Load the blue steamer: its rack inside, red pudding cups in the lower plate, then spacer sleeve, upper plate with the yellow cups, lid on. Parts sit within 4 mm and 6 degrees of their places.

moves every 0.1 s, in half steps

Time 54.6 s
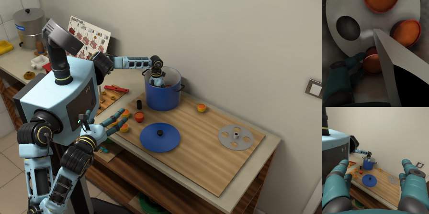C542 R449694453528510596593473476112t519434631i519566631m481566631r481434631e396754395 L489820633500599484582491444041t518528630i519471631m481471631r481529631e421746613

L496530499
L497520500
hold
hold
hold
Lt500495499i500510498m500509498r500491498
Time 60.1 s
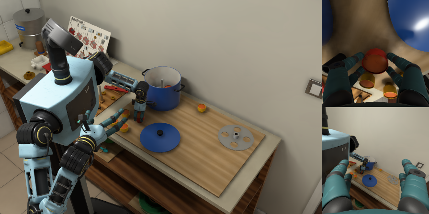C542 R449694453528510596593473476112t519434631i519566631m481566631r481434631e396754395 L464828598488599511490510401047t518531631i519468631m481468631r481532631e400747606

Lt500495500i500505500m500505500r500495500
Lt500501500i500501500m500501500r500495500
Lt500499500i500502500m500501500r500499500
Lt500496500i500507499m500507499r500495499
Lt500492499i500512498m500512498r500490498
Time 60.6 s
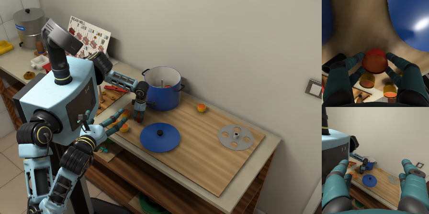C542 R449694453528510596593473476112t519434631i519566631m481566631r481434631e396754395 L464828598488599511490510401045t518530631i519469631m481470631r481529631e400747606

Lt500490498i500515497m500515497r500486497
hold
L500488500m500513497
L500470500e492496501
L502442507500504500500e489486507
L506416518500506500500e485480509
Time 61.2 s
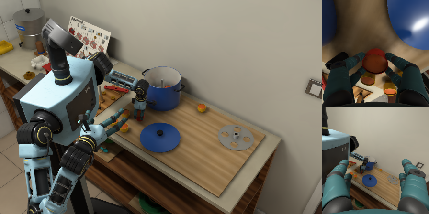C542 R449694453528510596593473476112t519434631i519566631m481566631r481434631e396754395 L465825598488599511490510401042t519529631i519470631m481471631r481528631e399747606

L511394531500512500500e486486502
L518382545500516500500e492486504
L521378555500518500500e501482511
L523376561500520500500e511476521
L525378565500522500500
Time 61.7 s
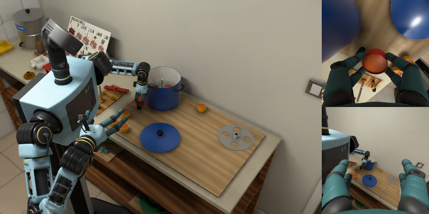C542 R449694453528510596593473476112t519434631i519566631m481566631r481434631e396754395 L468800607490599511480509403042t519529631i519470631m481471631r481528631e398742608

L528380571500524500500
L534392580500528500500
L540408595502532501500
L545434607502536501500
L551460619502540501500e553484527
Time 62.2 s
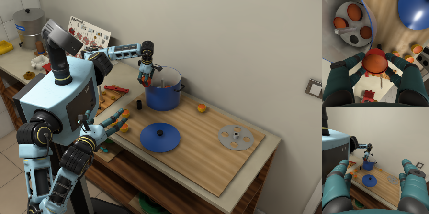C542 R449694453528510596593473476112t519434631i519566631m481566631r481434631e396754395 L476779625493599513460509409042t519529631i519470631m481471631r481528631e405736615

L552482625503542500500e558494520
L552494628503544500500e559492519
L547498614503540500500
L538500591503532500500
L524498560504520498500
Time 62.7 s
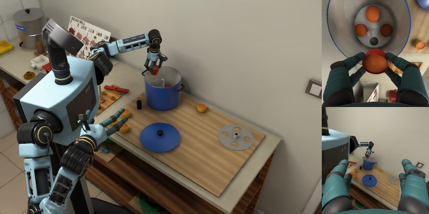C542 R449694453528510596593473476112t519434631i519566631m481566631r481434631e396754395 L487777649496599514435508424042t519529631i519470631m481471631r481528631e416733619

L511498531504510498500
hold
hold
hold
hold
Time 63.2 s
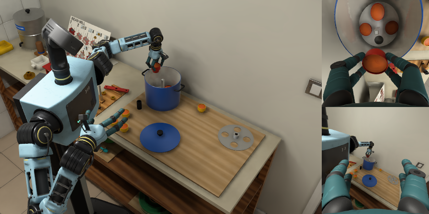C542 R449694453528510596593473476112t519434631i519566631m481566631r481434631e396754395 L488777653497599515432509427042t519529631i519470631m481471631r481528631e418732620

L496518499e499516494
L496542499e501530488
L496572499e501536486
L497594500
L496606499
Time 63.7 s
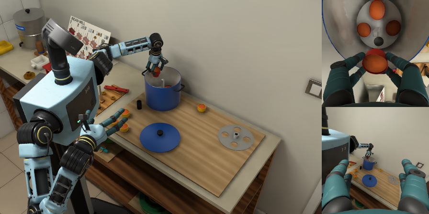C542 R449694453528510596593473476112t519434631i519566631m481566631r481434631e396754395 L488787654497599516432509427042t519529631i519470631m481471631r481528631e418737618

L494612501
L494612501
L494610501
L494600501
L494586501
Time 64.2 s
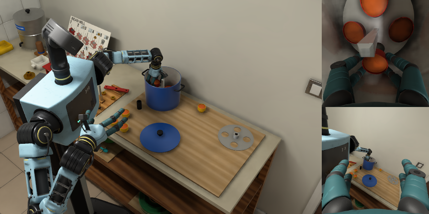C542 R449694453528510596593473476112t519434631i519566631m481566631r481434631e396754395 L488811654496599516432509427042t519529631i519470631m481471631r481528631e421741616

L494566501
L496550502
L497538500
L497530500
L497518500
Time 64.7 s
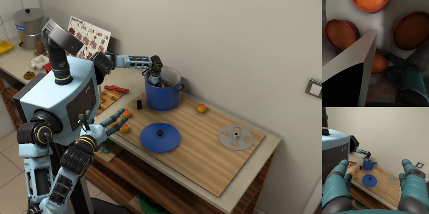C542 R449694453528510596593473476112t519434631i519566631m481566631r481434631e396754395 L487823655497599516432509427042t519529631i519470631m481471631r481528631e423744615

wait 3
Lt500496499i500507499m500506499r500494499
L498498499t500501500i500501500m500501500r500501500
Lt500502500i500498500m500498500r500502500
L498494499t500504500i500496500m500496500r500504500
L500482497i500496500m500496500
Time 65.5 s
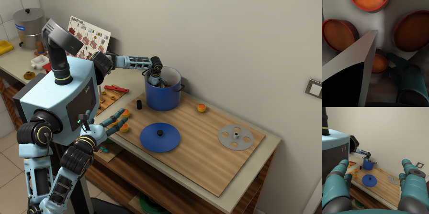C542 R449694453528510596593473476112t519434631i519566631m481566631r481434631e396754395 L487824655497599516432510427048t519532631i519468631m481469631r481531631e424744615

L500464497
L501432496r500502500
L501404496r500502500
L501382496e474470513
L498370496e479472511
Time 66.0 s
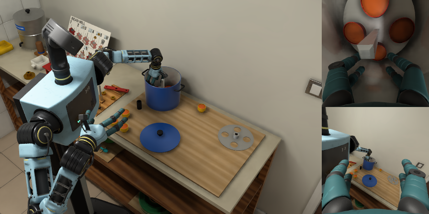C542 R449694453528510596593473476112t519434631i519566631m481566631r481434631e396754395 L488807654498599516432510427051t519533631i519466631m481467631r481534631e420739617

L497362495500498500500e480476509
L495366491501494496500
L486392479499484489500
L477426471499474482500
L466458466499466476500
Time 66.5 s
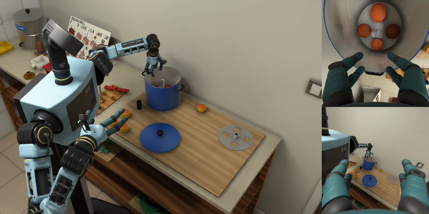C542 R449694453527510596593473476112t519434631i519566631m481566631r481434631e397754395 L486784651503599516440515421051t519533631i519466631m481467631r481534631e414737617

L463478463497462472500
L464488461495462471500
L464494461492462471500
L466496463491464473500
L466498463491464473500
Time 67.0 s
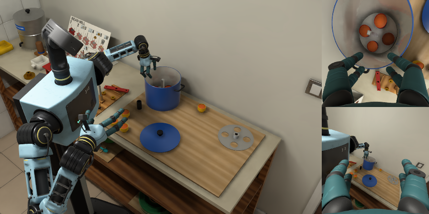C542 R449694453528510596593473476112t519434631i519566631m481566631r481434631e397754394 L479782643520597515468521408051t519533631i519466631m481467631r481534631e400745608

L467498461490464471500e452544434
L467500461490464471500
L466504463487464472500
L466510463485464473500
L466516463484466472500
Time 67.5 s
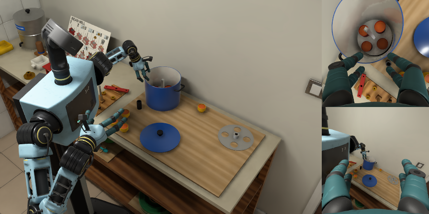C542 R449694453528510596593473476112t519434631i519566631m481566631r481434631e396754395 L473783635536592515498516401051t519533631i519466631m481467631r481534631e390753593

L466522463484466472500
L466528463484468472500
L469532465483468474500
L475528470485474478500
L482522478487480484500
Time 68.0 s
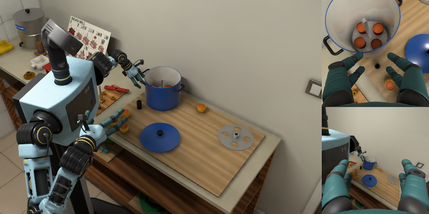C542 R449694453528510596593473476112t519434631i519566631m481566631r481434631e396754395 L467788628550586514522503402051t519533631i519466631m481467631r481534631e383759574

L487514487
hold
hold
hold
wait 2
L500500500501500498500
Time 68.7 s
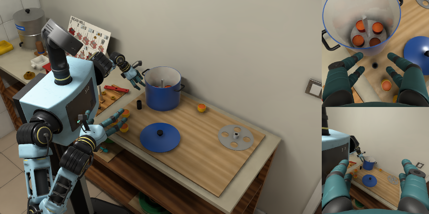C542 R449694453528510596593473476112t519434631i519566631m481566631r481434631e396754395 L466789627551585513525500403051t519533631i519466631m481467631r481534631e382760569

L500502500i500501500m500501500r500499500
L500518500t500496500i500507499m500507499r500493499e506508489
L499540502t500498501i500503500m500502500r500497500e510510485
L500568503t500494500i500509499m500509499r500491499e513514477
L500590503t500500501i500499500m500499500r500501500e514516476
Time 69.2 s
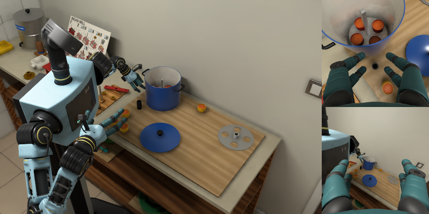C542 R449693453528510596593473476112t519434631i519566631m481566631r481434631e396754395 L466797627552585514525501403041t519529631i519472631m481472631r481528631e383761567

L500602503t500501500e517516475
L499604502t500502500i500497500e517518478
L500596500500500500500
L500586500
L500570500
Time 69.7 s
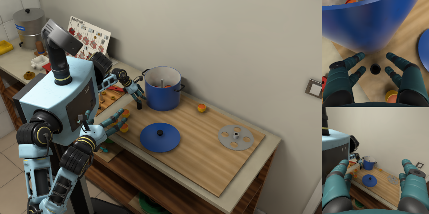C542 R449694453528510596593473476112t519434631i519566631m481566631r481434631e396754395 L466817627552585513525500403046t519531631i519469631m481469631r481531631e387764563

L499556502
L497534500
hold
hold
hold
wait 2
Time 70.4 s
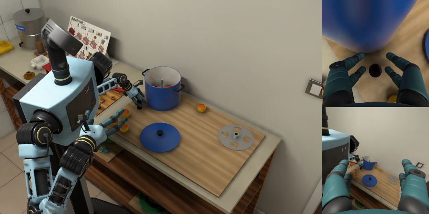C542 R449694453528510596593473476112t519434631i519566631m481566631r481434631e396754395 L466823627552585514525500403046t519531631i519469631m481469631r481531631e388765563

hold
L500502503
hold
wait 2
Lm500505500r500495500
Lm500504501r500496501
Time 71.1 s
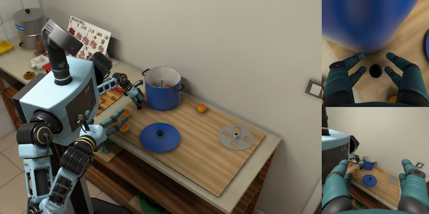C542 R449694453528510596593473476112t519434631i519566631m481566631r481434631e396754395 L466823627552585514525500403046t519531631i519469631m481471631r481529631e388765563

Lm500509498r500491498
Lm500509498r500491498
Lm500509498r500491498
Lm500509498r500491498
Lm500509498r500491498
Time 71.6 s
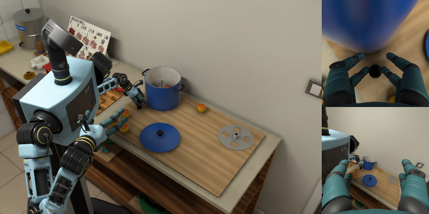C542 R449694453528510596593473476112t519434631i519566631m481566631r481434631e396754395 L466823627552585514525500403046t519531631i519469631m481479630r481521630e388765563

hold
hold
L500480500
L500460500m500508497e496496499
L499438502r500492497
L499426502
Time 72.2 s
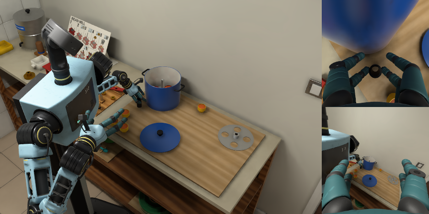C542 R449694453528510596593473476112t519434631i519566631m481566631r481434631e396754395 L466818627551585514525500403046t519531631i519469631m481480629r481521630e388765563

L499418502
L500414500
L500414500e488488516
L500414500e491490518
L500414500e493490522
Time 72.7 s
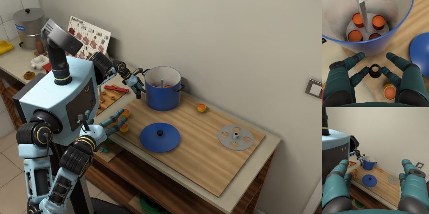C542 R449694453528510596593473476112t519434631i519566631m481566631r481434631e396754395 L466802627551585514525501403046t519531631i519469631m481480629r481521629e384762566

L503410502e494488531
L512402507500496500500e503490548
L526394515500492500500e516492566
L549398528499486502500
L572408541497480500500
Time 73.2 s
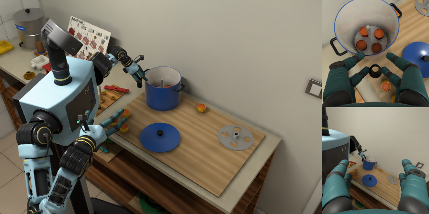C542 R448693453528510596593473476112t519434631i519566631m481566631r481434631e396754395 L470779629551585516529501404046t519531631i519469631m481480629r481521629e386760577

L596436553497472500500
L611464562500468500500
L618486563501466498500e607496584
L617498562501468498500e605494568
L596504550502472497500e588494549
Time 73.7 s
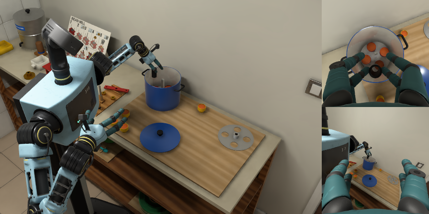C542 R449693453528510596593473476112t519434631i519566631m481566631r481434631e396754395 L492771642546585525549499413046t519531631i519469631m481480629r481521629e406759598

L570506537504478498500e564492532
L538504523e536496516
hold
hold
hold
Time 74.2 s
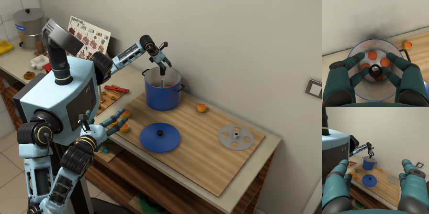C542 R449694453528510596593473476112t519434631i519566631m481566631r481434631e396754395 L502772647544585530557500418046t519531631i519469631m481480629r481521629e414757603

hold
L498500499
hold
hold
L497500498
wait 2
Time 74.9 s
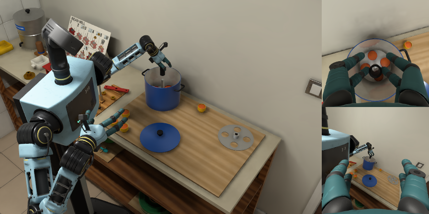C542 R449694453528510596593473476112t519434631i519566631m481566631r481434631e396754395 L502772647544585530557500418046t519531631i519469631m481480629r481521629e414758602

hold
L498514499
L498528499
L500540497
L498542499
L500536497
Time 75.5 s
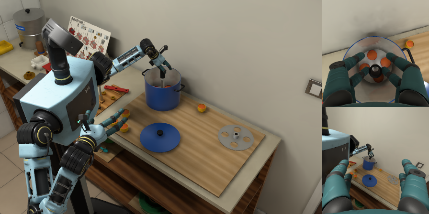C542 R449694453528510596593473476112t519434631i519566631m481566631r481434631e396754395 L502778647544585530557500418046t519531631i519469631m481480629r481521629e413759601

L498530499
L497530500
L497536500
L497550500
L498564499498500499500e496516479
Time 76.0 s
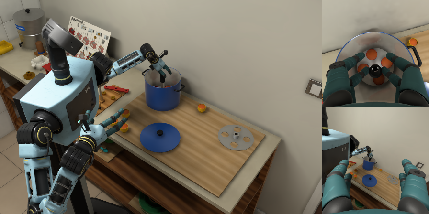C542 R449694453528510596593473476112t519434631i519566631m481566631r481434631e396754395 L502786647544585530557500418046t519531631i519469631m481480629r481521629e412760599

L498574499e497518478
L497578500e500518477
L496580499e499516479
L496578499
L497574500
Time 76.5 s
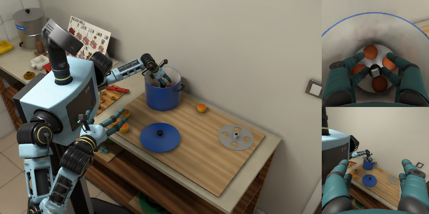C542 R449694453528510596593473476112t519434631i519566631m481566631r481434631e396754395 L502803647544585530557499418046t519531631i519469631m481480629r481521629e411764594

L498568499
L497554500
L498540499
L497522500
hold
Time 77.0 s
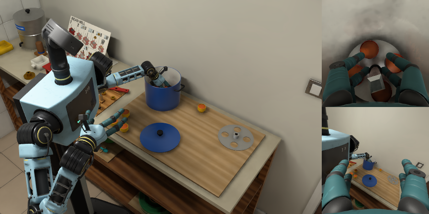C542 R449694453528510596593473476112t519434631i519566631m481566631r481434631e396754395 L502814647544585530557500418046t519531631i519469631m481480629r481521629e412765592

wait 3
L498498499m500506498r500494498
Lm500502499r500498499
Lt500501500i500499500m500499500r500501500
L498494499t500504500i500496500m500497500r500503500
L498482499m500496500r500504500
L497464500t500502500i500498500
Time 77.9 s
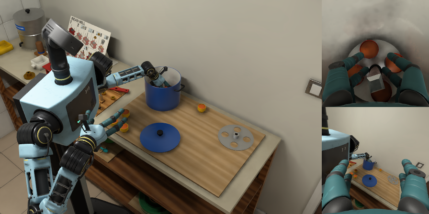C542 R449694453528510596593473476112t519434631i519566631m481566631r481434631e396754395 L502813647544585530557500418051t519534631i519467631m481477629r481524629e412765592

L497434500m500492501r500508501e497492510
L497408500m500492501r500508501e499488517
L500384500m500492501r500507501e503484525
L501374498499498502500m500495501e511478534
L510384490491490505500m500497501r500503501e531478538
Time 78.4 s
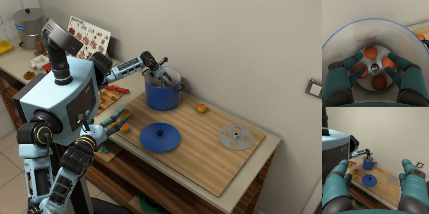C542 R449694453528510596593473476112t519434631i519566631m481566631r481434631e397754395 L502795647544585530557499418052t519534631i519466631m481468630r481532630e411762596

L518404481483482509500
L527440473474474513500
L531468471472472516500e566474539
L532488469471468518500e562466541
L530496468472468519500e555458543
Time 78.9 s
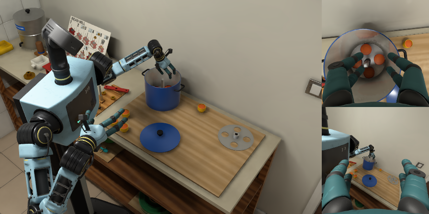C542 R449694453528510596593473476112t519434631i519566631m481566631r481434631e396754395 L507782642531592522570493429052t519534631i519466631m481466631r481534631e423757604

L530498468472466519500e555456541
L530498468475466519500e554454538
L530498468477466520500e557450535
L529498467478466521500e558448530
L529498467478466521500e559446526
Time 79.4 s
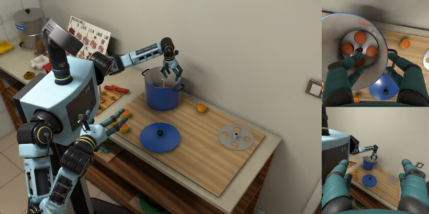C542 R449694453528510596593473476112t519434631i519566631m481566631r481434631e396754395 L514783635513599510587493451052t519534631i519466631m481466631r481534631e435747612

L526498470481468521500
L521498476484472518500
L515498481489480514500
L509498489494488508500
hold
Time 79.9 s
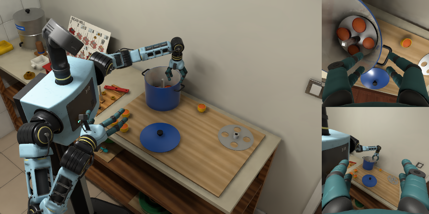C542 R449694453528510596593473476112t519434631i519566631m481566631r481434631e396754395 L519783630499600500595501468052t519534631i519466631m481466631r481534631e445740614

hold
hold
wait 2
L496496499
hold
hold
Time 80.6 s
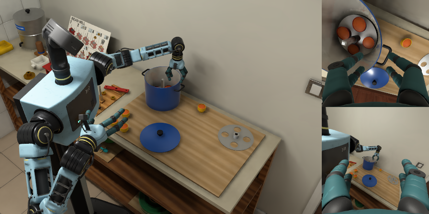C542 R449694453528510596593473476112t519434631i519566631m481566631r481434631e396754395 L519783630499600500595501469052t519534631i519466631m481466631r481534631e445740614

hold
hold
B504499500
B511497500
B519494500
B526491500
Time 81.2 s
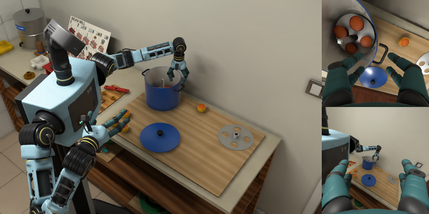C542 R452693451528510596593472476112t519434631i519566631m481566631r481434631e400754392 L522783627500600500595500469052t519534631i519466631m481466631r481534631e448740612

B534489500
B541487500
B547485500
B551483500
B555482500
